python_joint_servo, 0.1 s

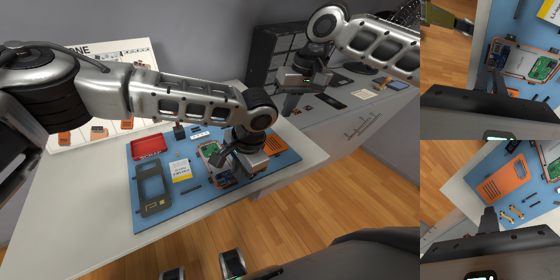R joints 85 68 -73 108 92 -103 -126, 407 -328 140, 0 0 -100, 24 97 0, 0. L joints 96 -15 -102 86 97 -77 20, 306 -151 42, 0 1 -100, 98 19 0, 14. Torso joints 388. Base. Head -15 47. Camera 117 -21 410, 65 -17 -74, -26 -97 0
right.servo_j([1.478, 1.192, -1.266, 1.887, 1.603, -1.790, -2.208])
right.gripper.move(0.000)
left.servo_j([1.670, -0.255, -1.788, 1.503, 1.686, -1.343, 0.353])
left.gripper.move(0.014)
torso.move(0.388)
base.move(0.000, 0.000, 0.000)
head.move(-0.260, 0.828)

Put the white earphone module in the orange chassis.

left.servo_j([1.664, -0.257, -1.787, 1.496, 1.679, -1.335, 0.323])
left.gripper.move(0.012)
head.move(-0.262, 0.828)
